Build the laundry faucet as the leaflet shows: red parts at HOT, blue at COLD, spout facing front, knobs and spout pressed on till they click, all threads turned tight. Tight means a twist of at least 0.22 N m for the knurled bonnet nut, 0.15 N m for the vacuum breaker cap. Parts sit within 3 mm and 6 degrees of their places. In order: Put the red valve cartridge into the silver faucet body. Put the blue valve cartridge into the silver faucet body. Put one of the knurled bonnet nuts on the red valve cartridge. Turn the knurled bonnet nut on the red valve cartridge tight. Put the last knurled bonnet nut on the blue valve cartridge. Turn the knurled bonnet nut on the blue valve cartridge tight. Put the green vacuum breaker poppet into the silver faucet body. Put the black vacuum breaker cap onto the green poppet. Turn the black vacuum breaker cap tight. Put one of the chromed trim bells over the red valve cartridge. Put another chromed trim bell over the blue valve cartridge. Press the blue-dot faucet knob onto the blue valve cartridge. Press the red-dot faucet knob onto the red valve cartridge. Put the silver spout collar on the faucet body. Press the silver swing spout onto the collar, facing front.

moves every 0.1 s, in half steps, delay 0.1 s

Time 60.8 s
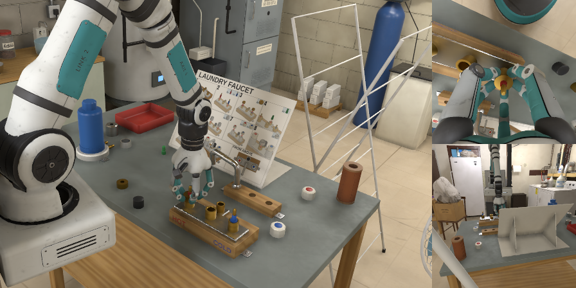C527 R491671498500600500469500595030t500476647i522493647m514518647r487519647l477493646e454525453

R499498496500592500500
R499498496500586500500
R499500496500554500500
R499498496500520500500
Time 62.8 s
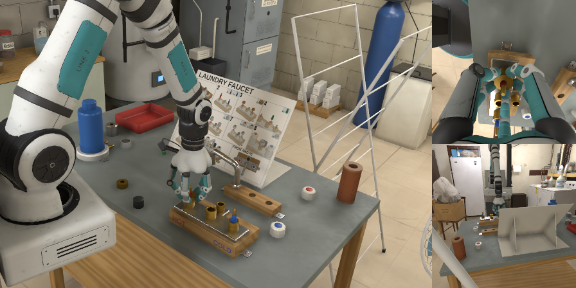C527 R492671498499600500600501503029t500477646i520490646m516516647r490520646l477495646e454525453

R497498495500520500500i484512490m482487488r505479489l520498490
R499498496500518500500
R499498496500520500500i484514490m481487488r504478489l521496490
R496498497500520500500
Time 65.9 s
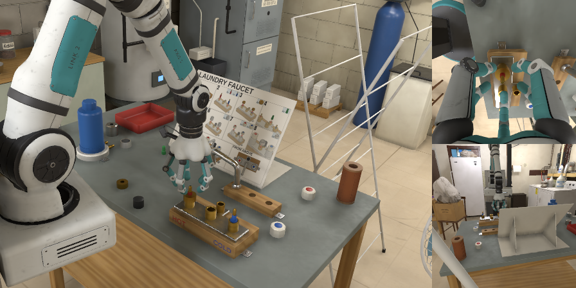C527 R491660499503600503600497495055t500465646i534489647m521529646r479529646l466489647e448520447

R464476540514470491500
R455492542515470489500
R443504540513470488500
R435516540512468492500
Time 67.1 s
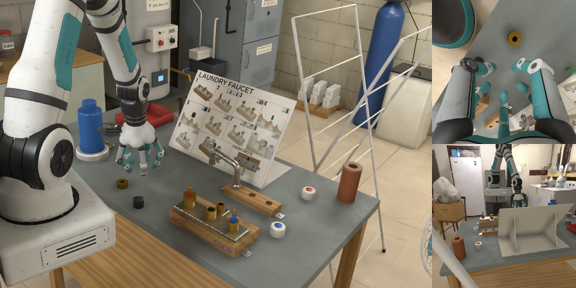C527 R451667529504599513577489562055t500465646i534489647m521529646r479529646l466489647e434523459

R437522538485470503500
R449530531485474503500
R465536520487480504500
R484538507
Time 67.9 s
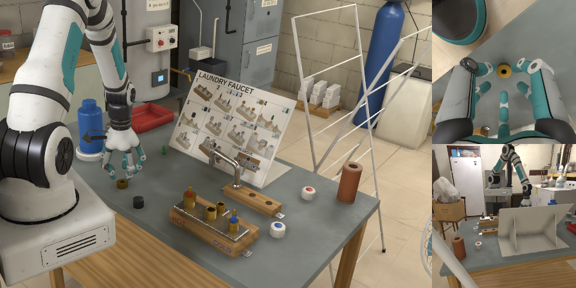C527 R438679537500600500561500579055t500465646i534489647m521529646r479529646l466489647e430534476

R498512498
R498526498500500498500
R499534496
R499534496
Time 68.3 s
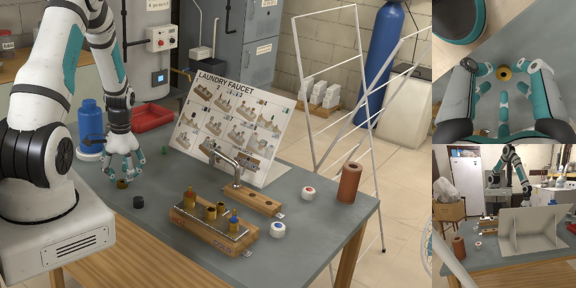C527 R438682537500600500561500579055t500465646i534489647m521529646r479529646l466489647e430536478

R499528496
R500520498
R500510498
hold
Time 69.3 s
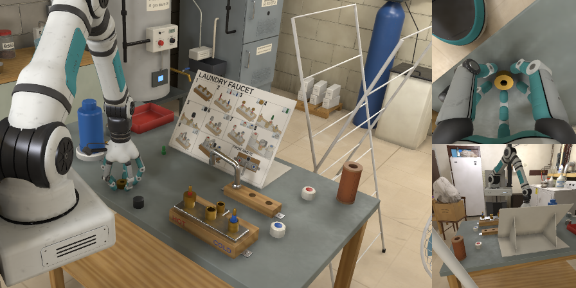C527 R438689537500600500561500579052t500467647i531490647m520528647r480528647l469490647e431540482

Rt500506500i495502500m497496500r504495500l506502500
Rt500506500i495502500m497496500r503495500l506502500
Rt500506500i495502500m497496500r504495500l506502500
Ri495502500m497496500r504495500l504501500
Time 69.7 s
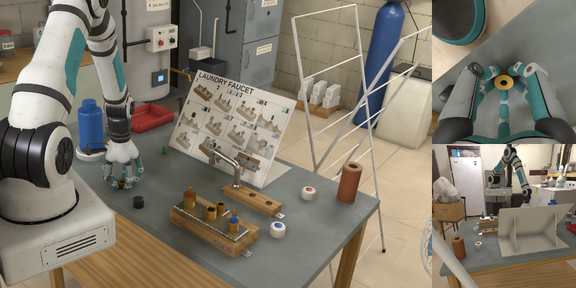C527 R438689537500600500561500579038t500474647i525492647m516523647r484522647l476492647e431540482

Rt500500499i499500499m497496500r501499499l501500499
Rt500504498i496501498m498498499r503496498l505501498
Rt500509496i490503495m495493496r506491495l511503495
Rt500513495i485505493m492489493r509487493l517505492
Rt500513494i483505492m491487492r510485491l518505491
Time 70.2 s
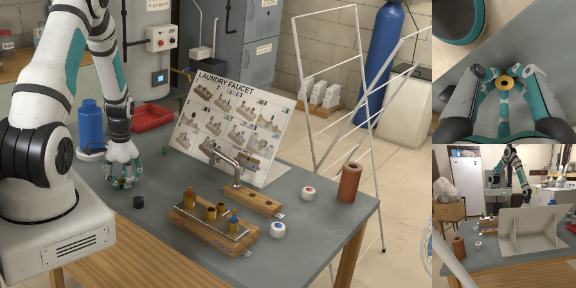C527 R438689537500600500561500579032t500477647i523493647m514520647r486520647l478493647e431540482

R498496498l517505491
R498480498i484505492
R500464498502498500500
R501462496508494500500
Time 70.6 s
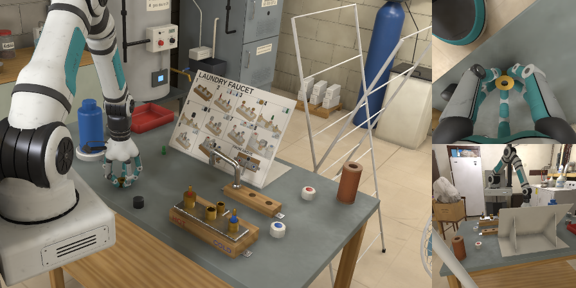C527 R438686538500600500561499579031t500478647i522493647m514520646r487519647l479493647e431539481

R504470493517488497500
R508478491524484495500
R512482490528484493500
R518486489528484493500
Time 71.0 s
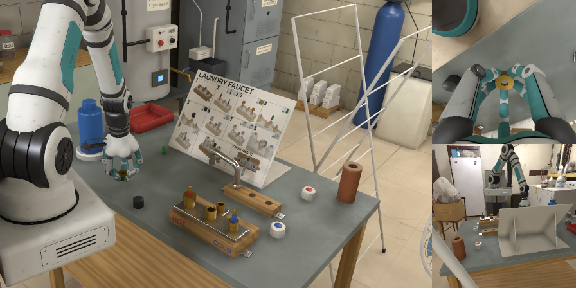C527 R439681537503599514553487584030t500478647i522493647m514520646r487519647l479493647e430533475

R525486489528484491500
R529486485531484490500
R532486484531486488500
R538484483530486484500
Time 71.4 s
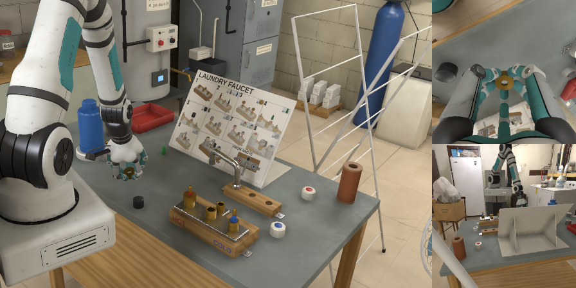C527 R444678535507593536541465584030t500478647i522493647m514520646r487519647l479493647e432528469

R546482483528488481500
R551480482527490479500
R551480482525490476500i485506492r509485492l516506492
R555478482524490474500
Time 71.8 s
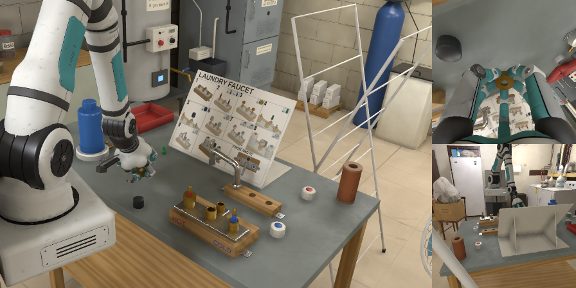C527 R455674532515582555527443578030t500478647i522493647m514520646r487519647l479493647e435526465

R558472483520492471500
R562466484516492471500
R564462484515492468500
R567458483509492467500
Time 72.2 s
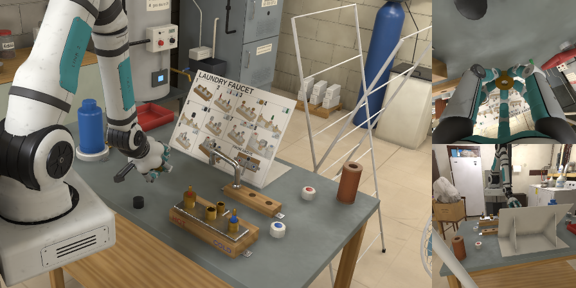C527 R466668530525571566510430571030t500478647i522493647m514520646r487519647l479493647e440526463

R567452483503492466500
R569450479495490466500
R571452473488492467500
R569458463481492472500
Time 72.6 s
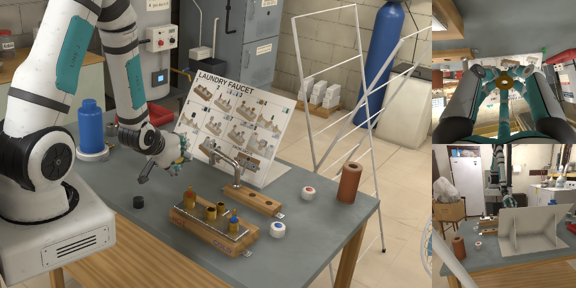C527 R481658526537562570487429569030t500478647i522493647m514520646r487519647l479493647e444523456

R564466454476494477500
R560474445473494482500
R557482438468494485500
R552488435467494491500t500511495i485506492m490487492l516507491
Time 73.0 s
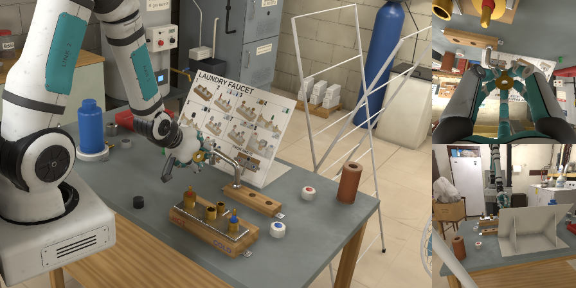C527 R497651515545567560470449580030t500478647i522493647m514520646r487519647l479493647e443518444

R546492432466494497500
R545494429465494501500
R542492433464494505500
R536492440468496508500
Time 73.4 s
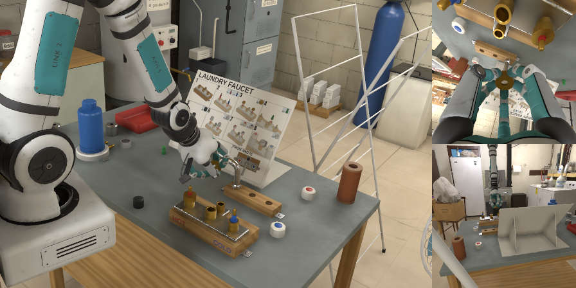C527 R507650500543579543464471589030t500478647i522493647m514520646r486519647l479494647e441515435

R531494445474496509500
R531494447476494509500
R534494444475492515500
R533494439472490519500
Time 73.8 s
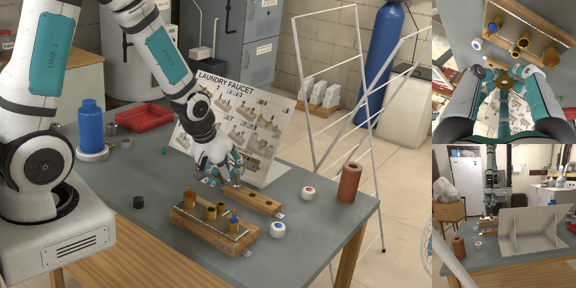C527 R513649490536588529462485591030t500478647i522493647m514520646r486519647l479494647e441514431

R529496445471486521500
R526500452473484521500
R522504462475482524500
R516506471477482524500
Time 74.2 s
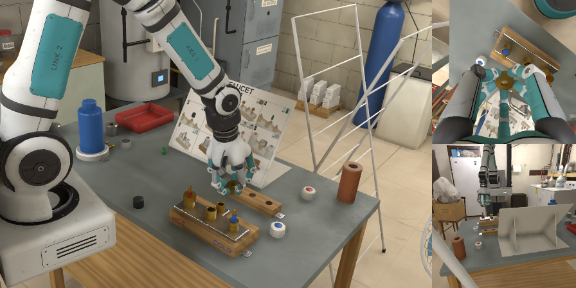C527 R519649477517598512453498588030t500478647i522493647m514520646r486519647l479494647e446515431

R510508482481480523500
R506514489486482520500
R503528495492490511500
R501534496
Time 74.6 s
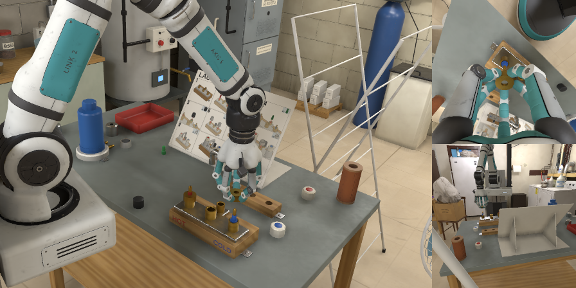C527 R521652473501600500442500581030t500478647i522493647m514520646r486519647l479494647e455519435

R498520498i485507492r508485492l517505491
hold
hold
R498498498
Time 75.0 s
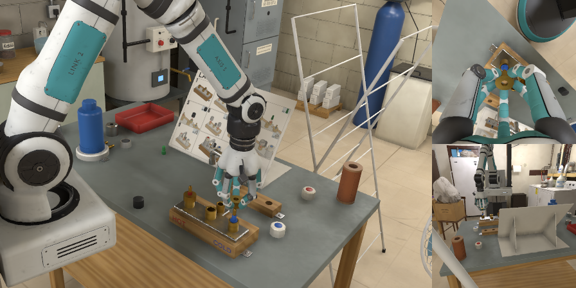C527 R521656473500600500442500581030t500478647i522494647m514520646r486519647l479493647e459521437

R498502498
R498514498i485505492m491486491r510486492l516507491
R498526498
R498534498
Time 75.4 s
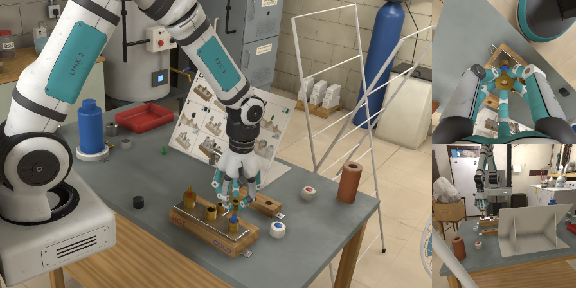C527 R521659473500600500442500581030t500478647i522493647m514520646r486519647l479493647e459522438

R498536498
R500534498
R500532498
R498524498
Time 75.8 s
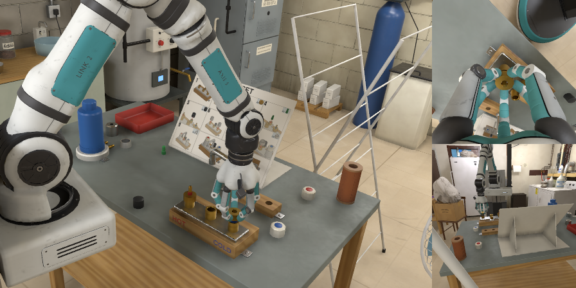C527 R521667473500600500442500581030t500478647i522493647m514520646r486519647l479493647e464525441

R498516498
hold
hold
hold
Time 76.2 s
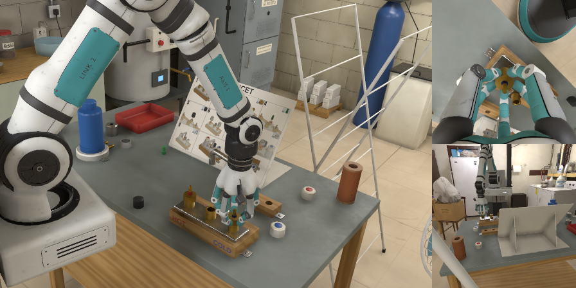C527 R521670473501600500442500581030t500478647i522493647m514519646r486519647l479493647e466527442

R498502498500514502500
R498500498500534502500t500510496i486506493m491488493r508486493l515507492
R498500498502564500500i487506493
R496500497502590500500t500509496m491489493r507487493l514506493
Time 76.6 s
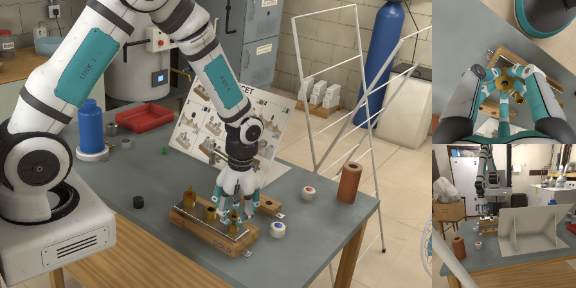C527 R521670473500600500457500590030t500478647i522493647m515519646r486519647l479494647e467527442

R498500498500602500500
R498502498500604502500i488507494l514505493
R498500500500602502500
R498500500500602500500
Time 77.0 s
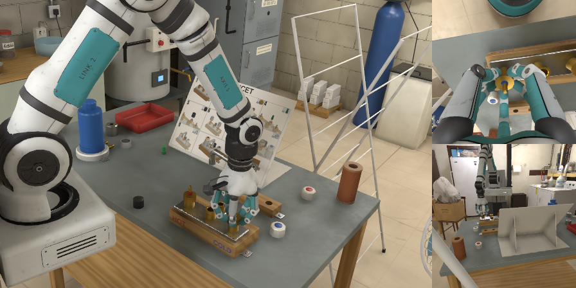C527 R521670473500600500521500598031t500478647i522493647m515519646r486519647l479494647e466527442

R498500500500602500500
R500500500502604500500
R500500498502604500500m491490494r507488494
R500500498500602500500
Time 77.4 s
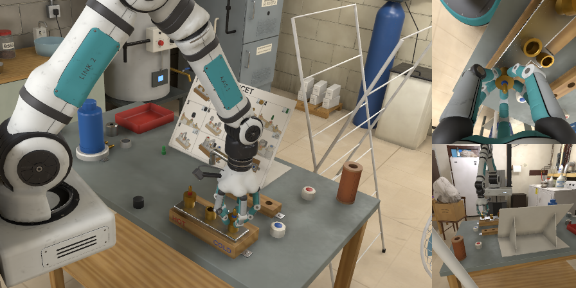C527 R521670473500600500588500547031t500478647i522493647m515519646r486519647l479494647e467527442

R500500498500602500500
R500500498500602500500
R502500498500604498500
R502500498500604498500
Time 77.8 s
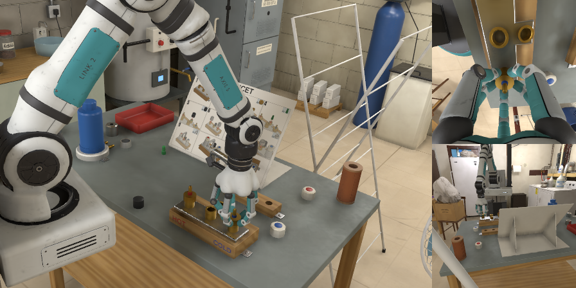C527 R521670473499600500596500472031t500478647i522493647m514520646r486519647l479494647e467527442

R502500498502602500500
R503500496502602500500
R503500496500602500500
R501500496500602500500
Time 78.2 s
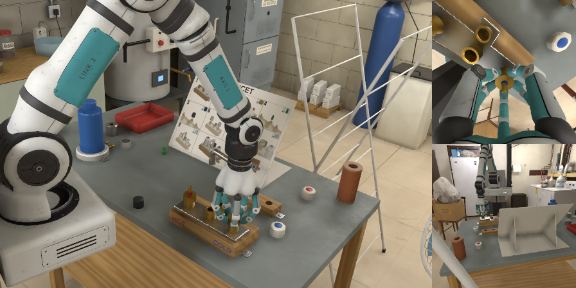C527 R521670473499600500549501413031t500478647i522493647m514520646r486519647l479493647e467527442

R501500496500604498500
R501500496498604498500
R501500494500602500500i488506494r508489494
R501500494500602500500
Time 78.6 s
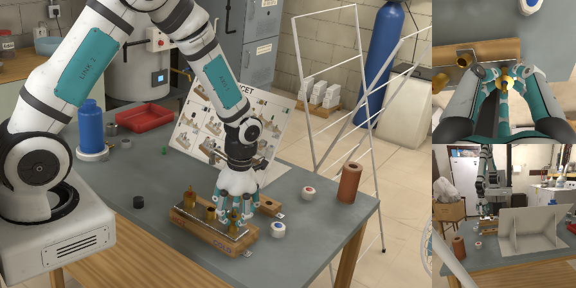C527 R521670474500600500474500403031t500478647i522493647m514520646r486519647l479493647e466527442

R501500494500598500500
R499500494500564500500
R499500494500524500500
hold
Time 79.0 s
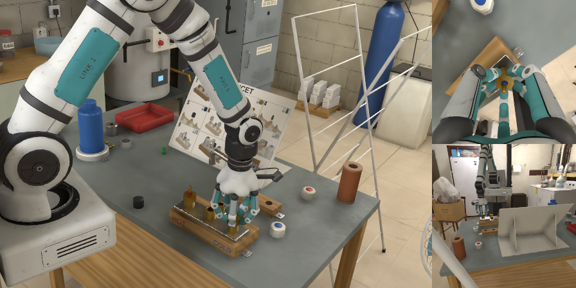C527 R521670474500600501426501433031t500478647i522493647m514520646r486519647l479493647e467527442

hold
R500498498500500500500
hold
hold
R499498496
R500498498
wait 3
R499500496t500506497i491504495m493492495r507491495l511504494
R499500494500498500500t500502499i497501498m498497498r502497498l504501498
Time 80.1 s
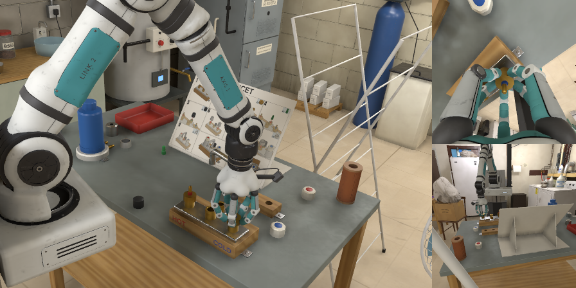C527 R521670474500600501426501433031t500478647i522493647m514520646r486519647l479494647e467527442

Rt500499500i501500500m500501500r500501500l499500500
R499500496498496500500
R499500496498484500500i501500500m501501500r500501500
R499500496500466500500t500499500i501500500m501501500r500501500l500500499
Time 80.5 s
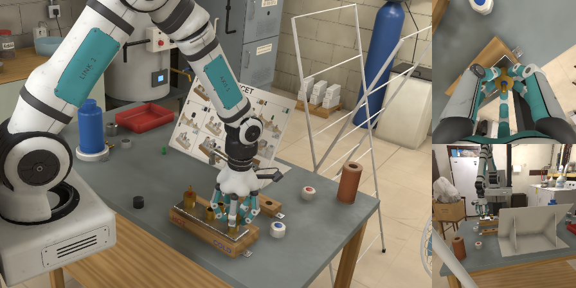C527 R521670473500600500428500431034t500476647i524493647m515521646r485521647l477493648e467527442

R499500496500438500500t500497500i503499500m502502500r498502500l498500500
R498500498500412500500t500493499i505498500m504505500r497505499l494498499
R498498498500400500500t500493499m503504500r498503499l494498499
R498498498500398500500t500496499i502499500m502502500l496499499
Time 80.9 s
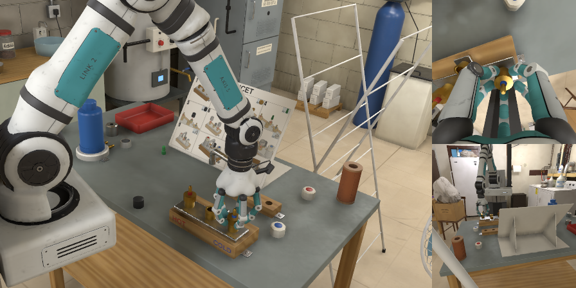C527 R521670473500600500473500404042t500472647i527492647m517524646r483524647l473492647e467527442

R498498498500398500500t500500499m500499500l499500500
R500498498502398500500t500502500l501500500
R500498498502400500500
R500498498500400500500
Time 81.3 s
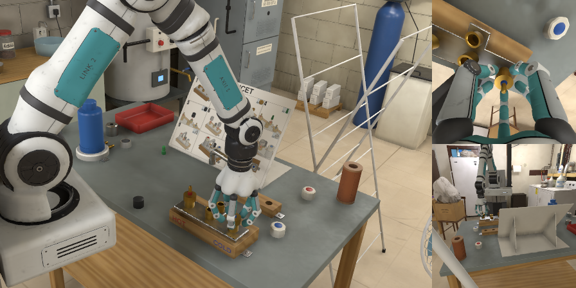C527 R521670473500600500547500412044t500470646i528491647m518524646r483524646l471491647e467527442

R498498498500398500500
R498498498500398500500
R500498498500398500500
R500500498500398500500
